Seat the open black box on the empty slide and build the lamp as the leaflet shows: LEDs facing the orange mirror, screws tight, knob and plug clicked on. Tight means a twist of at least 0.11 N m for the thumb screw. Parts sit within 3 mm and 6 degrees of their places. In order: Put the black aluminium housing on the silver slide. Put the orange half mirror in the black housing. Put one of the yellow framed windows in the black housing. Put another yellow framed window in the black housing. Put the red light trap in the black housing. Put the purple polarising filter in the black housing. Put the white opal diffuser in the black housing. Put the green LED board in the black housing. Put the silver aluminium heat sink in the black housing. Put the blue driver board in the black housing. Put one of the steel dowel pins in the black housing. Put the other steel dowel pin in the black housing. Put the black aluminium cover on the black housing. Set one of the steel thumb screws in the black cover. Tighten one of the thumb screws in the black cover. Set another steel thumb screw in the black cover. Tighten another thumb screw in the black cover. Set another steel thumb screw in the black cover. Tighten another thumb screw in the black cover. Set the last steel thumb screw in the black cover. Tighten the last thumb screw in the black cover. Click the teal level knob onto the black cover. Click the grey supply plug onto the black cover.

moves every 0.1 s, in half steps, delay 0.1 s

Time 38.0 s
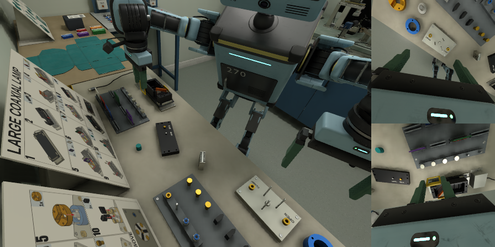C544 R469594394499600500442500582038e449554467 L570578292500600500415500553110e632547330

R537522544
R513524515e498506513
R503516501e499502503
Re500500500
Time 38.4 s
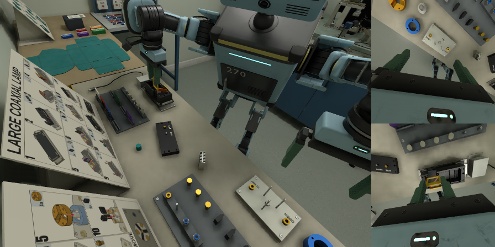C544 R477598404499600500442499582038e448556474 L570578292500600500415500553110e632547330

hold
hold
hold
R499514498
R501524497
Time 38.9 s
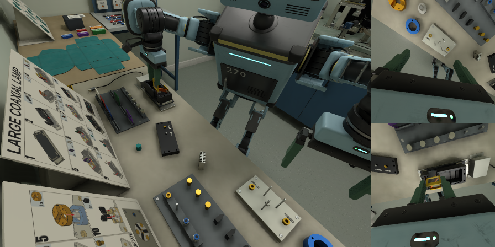C544 R477598404500600500442499582038e448556474 L570578292500600500415500553110e632547330

R501518497
hold
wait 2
R499502503500502500500
hold
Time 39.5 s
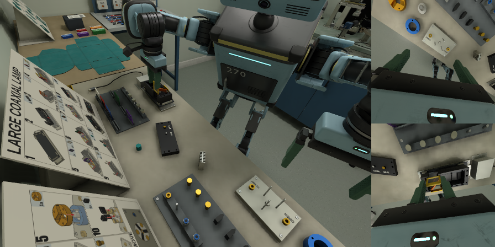C544 R477602403500600500442499582038e448557474 L570578292500600500415500553110e632547330

hold
hold
R502506499499498498500
R502514499
R500522500
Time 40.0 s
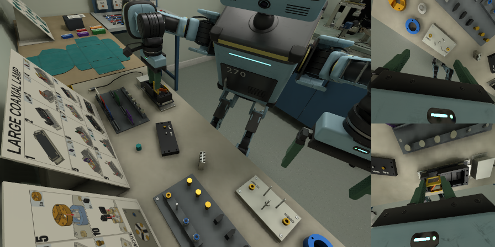C544 R477602403500600500442500582038e448558474 L570578292500600500415500553110e632547330

R500526500
R500528500
R500526500
R500520500
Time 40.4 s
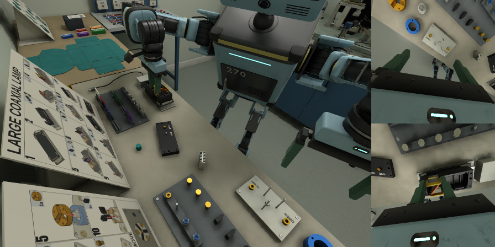C544 R477608403500600500442500582038e447560475 L570578292500600500415500553110e632547330

R500514500
hold
hold
R500502500500500500510
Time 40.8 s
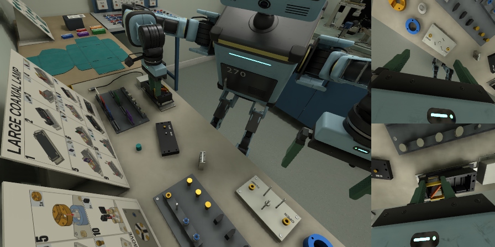C544 R477610403500600500442500582038e447561475 L570578292500600500415500553110e632547330

R500502500500500500508
hold
hold
R500484500e503484501
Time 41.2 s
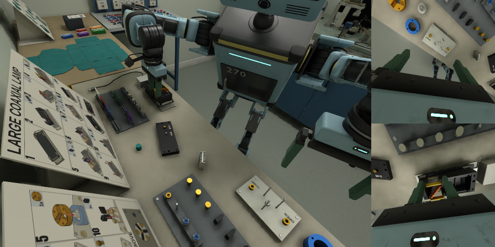C544 R477611403500600500442500582046e447561475 L570578292500600500415500553110e632547330

R500454500
R476450495500500500511
R432480486
R399506480
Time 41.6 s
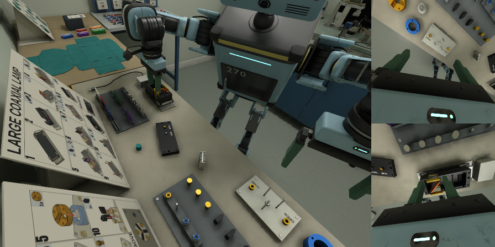C544 R476604403500600500442500582053e448558475 L570578292500600500415500553110e632547330

R388516481
R390514480
R390512480
R389514479e501502481
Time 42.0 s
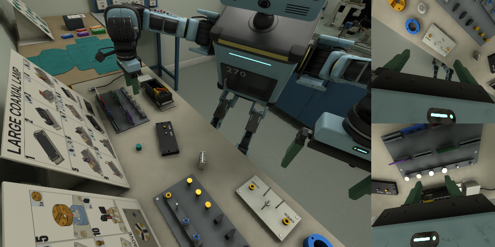C544 R453606399501600500442500582057e447561475 L570578292500600500415500553110e632547330

R389516479e502498471
R408512481
R443508489
R472504495
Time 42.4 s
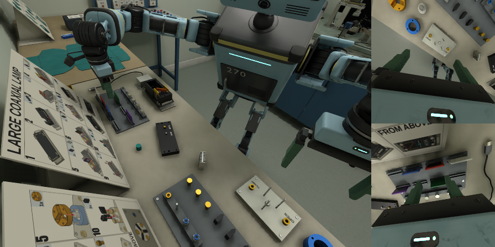C544 R431608394501600500442500582057e448561469 L570578292500600500415500553110e632547330

R489500497498502501500
hold
R500500500500500500500
hold
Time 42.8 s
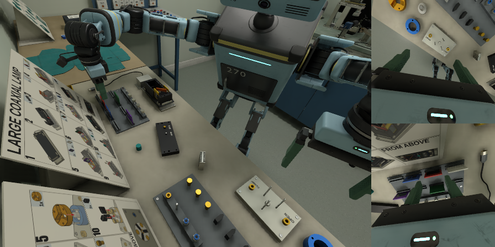C544 R427609393501600499443501582057e448561468 L570578292500600500415500553110e632547330

hold
R498514501
R497528499501500502500
R497532499
R500526500
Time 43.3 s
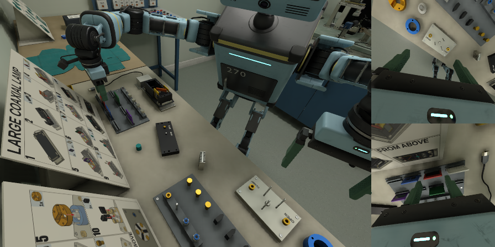C544 R427611394500600500443500582057e447563468 L570578292500600500415500553110e632547330

R501518502
R500512500500500500460
R500506500500498500460
R500502500500498500460
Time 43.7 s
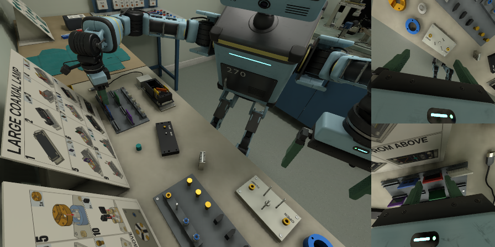C544 R427616394500600500443500582050e447564468 L570578292500600500415500553110e632547330

R500502500500500500490
R500496500500500500490
R500474500500500500490
R502444499500502500500
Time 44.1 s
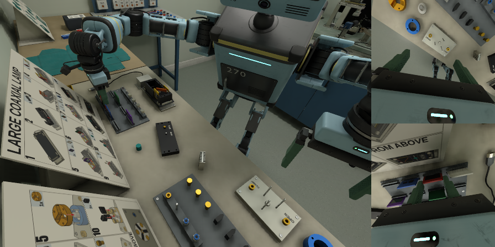C544 R427616394500600500442500582049e447564468 L570578292500600500415500553110e632547330

R507418500500506500500
R519406501500514500500
R541424504500532500500e506468506
R564452507500550500500e503474514
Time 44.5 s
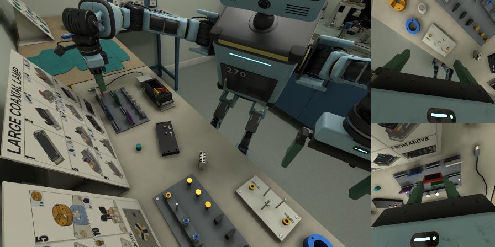C544 R430598394500600500449500586049e448559468 L570578292500600500415500553110e632547330

R575472510500558500500e502482515
R577478509500560500500e502488515
R579486510500560500500e502490515
R581490509500560500500e502490508
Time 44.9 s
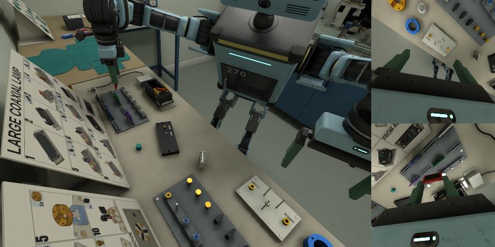C544 R445591396499600500489500599049e449555471 L570578292500600500415500553110e632547330

R581496509499560498500e503488505
R581500509499560498500
R581502509499560498500
R583504508499560498500
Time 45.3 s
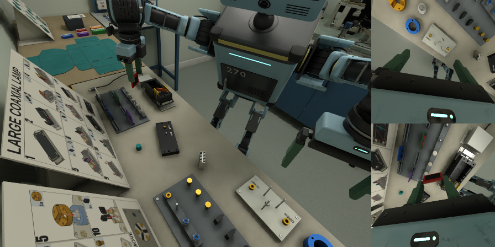C544 R463591398499600500533500594049e449552473 L570578292500600500415500553110e632547330

R583506508500562500500
R581510509500560500500
R574518508499556498500e506484487
R564528507499548498500
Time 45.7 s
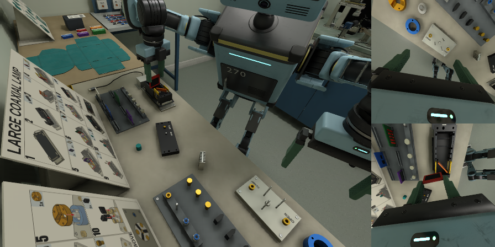C544 R481593400499600500571500571049e450550470 L570578292500600500415500553110e632547330

R537530504500528500500
R513528502502510499500
R500516500
hold
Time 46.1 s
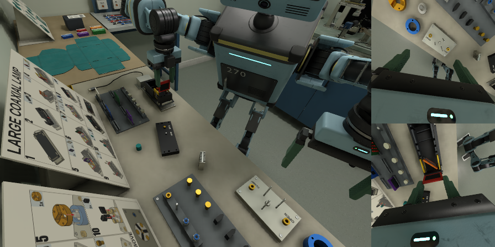C544 R488599401500600501582499557049e450549468 L570578292500600500415500553110e632547330

hold
hold
R500500500
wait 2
R500512500499500498500
R501522502498498497500
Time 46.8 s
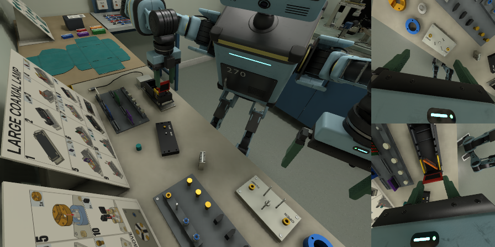C544 R487599401500600501582500557049e450550468 L570578292500600500415500553110e632547330

R499516503
hold
R500500500
hold
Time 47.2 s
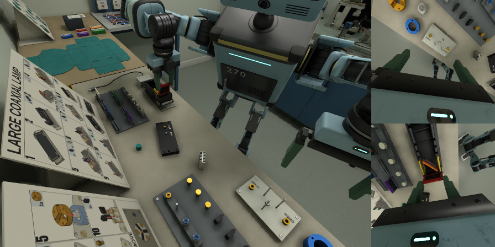C544 R487602401501600500582499558049e450551469 L570578292500600500415500553110e632547330

R500502500
R499508498
R499516498499502503500
R500524500
R500528500500500500500
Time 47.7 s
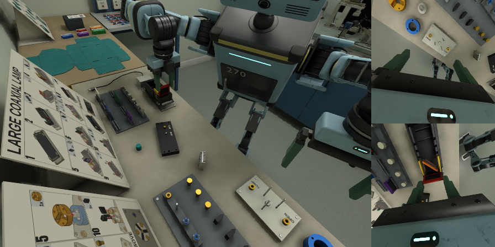C544 R487603401501600500582499557049e450552469 L570578292500600500415500553110e632547330

R500528500
R500526500
R500520500e500500500
R502512499
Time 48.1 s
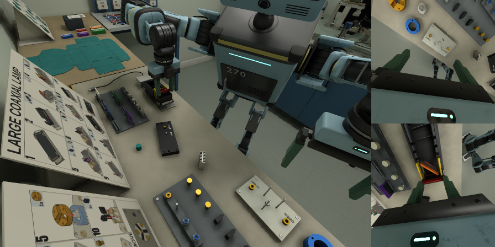C544 R487609401501600500582499557049e449555469 L570578292500600500415500553110e632547330

R502504499
hold
hold
R500504500500500500510
R500504500500500500508
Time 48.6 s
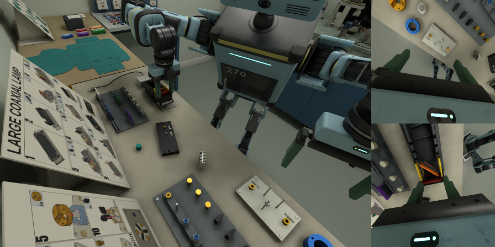C544 R487610401501600500582499557049e449554468 L570578292500600500415500553110e632547330

hold
hold
R500482500
R500452500
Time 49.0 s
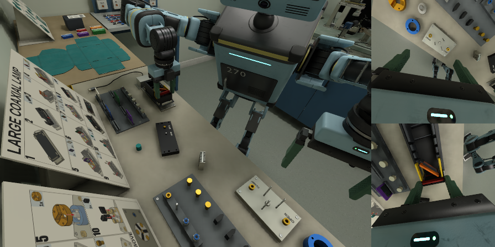C544 R487611401501600500582499557057e449554468 L570578292500600500415500553110e632547330

R491450492500488500500
R474476478500464500500
R462500469500448500500
R457508465501444502500
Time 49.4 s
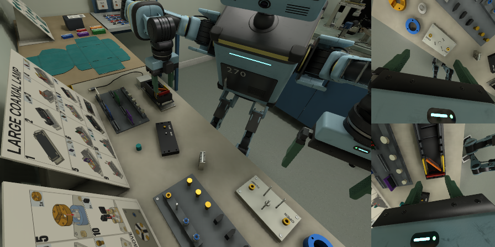C544 R485603399501600500574500567057e450552468 L570578292500600500415500553110e632547330

R459508464501442502500e501506478
R460508466500442500500e502504480
R459506464500442500500e501508481
R459506464500442500500e501508478
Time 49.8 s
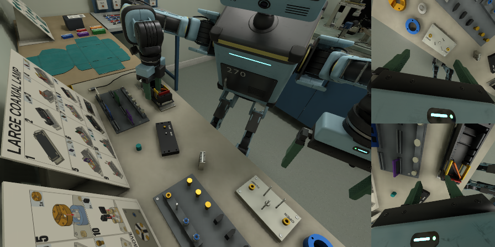C544 R476605391500600500540499592057e450554464 L570578292500600500415500553110e632547330

R459508464500442500500e503504477
R458508467499442503500e503506477
R460506466499442503500
R459506464500442500500
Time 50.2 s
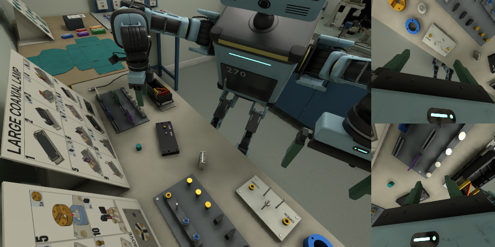C544 R467606383500600500498500600057e450556459 L570578292500600500415500553110e632547330

R459506464500442500500
R457508465500442500500
R465506471500452500500
R478504482498470501500
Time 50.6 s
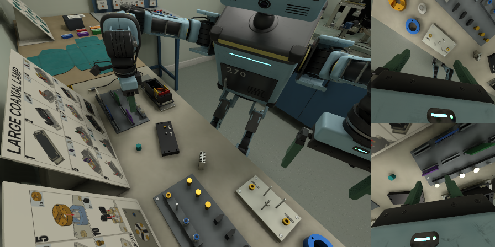C544 R458608376500600500456500590057e451558453 L570578292500600500415500553110e632547330

R491500492498484501500
R496500498
hold
hold
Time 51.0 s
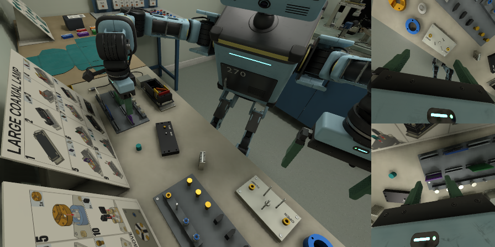C544 R455608373500600499443500582057e452559451 L570578292500600500415500553110e632547330

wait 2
R501516502
R501530502
R501534502502500499500
R502526499
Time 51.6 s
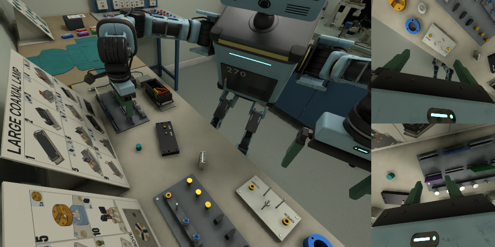C544 R455611373500600500443500582057e451560451 L570578292500600500415500553110e632547330

R502518499
R500512500500500500460
R498506501500500500460
R498502501500500500460
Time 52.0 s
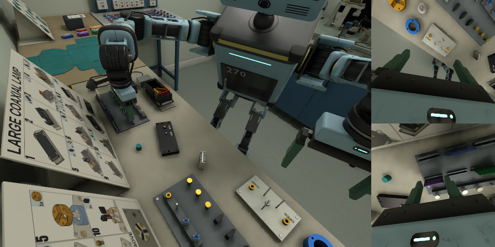C544 R455616373500600500443500582050e451562451 L570578292500600500415500553110e632547330

R500502500500500500490
R500498500500500500490
R500474500500500500490e503484501
R500446500e505468501
R503418505500504500500
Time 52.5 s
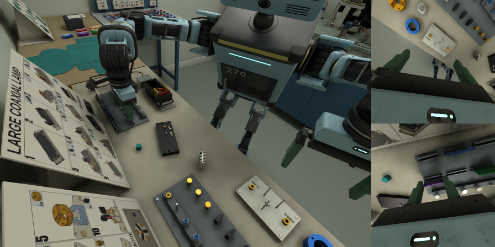C544 R455614373500600500443500582049e451561451 L570578292500600500415500553110e632547330

R509412511500514500500
R518438527500532500500
R525474543501550502500
R530492552500558500500
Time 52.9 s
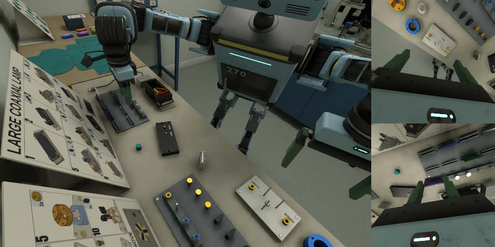C544 R457598376500600500453500588049e452554453 L570578292500600500415500553110e632547330

R531494554500560500500
R531494554500560500500e493492548
R533494553500560500500e496488549
R533494553500560500500
